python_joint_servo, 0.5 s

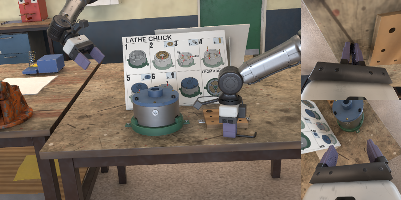R joints 50 69 -72 90 -52 64 -95, 453 -361 222, -6 74 -67, 100 8 0, 80. L joints 53 30 -100 90 -126 64 -9, 421 135 12, 0 1 -100, -99 -16 0, 10. Torso joints 518. Base. Camera 1381 438 499, -80 -49 -34, -50 86 -7
right.servo_j([0.867, 1.200, -1.265, 1.572, -0.913, 1.121, -1.656])
right.gripper.move(0.080)
left.servo_j([0.918, 0.525, -1.749, 1.570, -2.201, 1.118, -0.163])
left.gripper.move(0.010)
torso.move(0.518)
base.move(0.000, 0.000, 0.000)

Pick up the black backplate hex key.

right.servo_j([0.884, 1.170, -1.274, 1.573, -0.919, 1.125, -1.571])
right.gripper.move(0.040)
left.servo_j([0.935, 0.542, -1.744, 1.608, -2.194, 1.140, -0.157])
left.gripper.move(0.000)
